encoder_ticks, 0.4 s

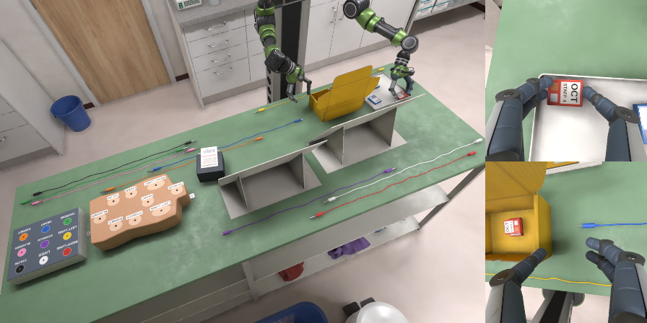R joints 17 -11 107 54 -93 68, 460 -202 114, 37 17 -91, 6 -98 -16, 60, tips 0 -39 146, 12 38 146, -12 38 147. L joints 20 9 73 44 -75 48, 596 315 28, 50 8 -86, 0 -100 -10, 47, tips 0 33 145, 12 -27 146, -12 -35 147. Torso joints 787. Base. Camera 1401 -784 1078, -57 14 -81, 36 93 -9
2238,1929,3270,2659,987,2826,60,0,-39,146,12,38,146,-12,38,147,2274,2147,2879,2551,1200,2593,47,0,33,145,12,-27,146,-12,-35,147,787,0,0,2048

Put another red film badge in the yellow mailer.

2239,1928,3271,2659,986,2825,60,0,-39,146,12,38,146,-12,39,147,2219,2037,3122,2544,1190,2673,32,0,26,144,12,-26,146,-12,-24,145,787,0,0,2048
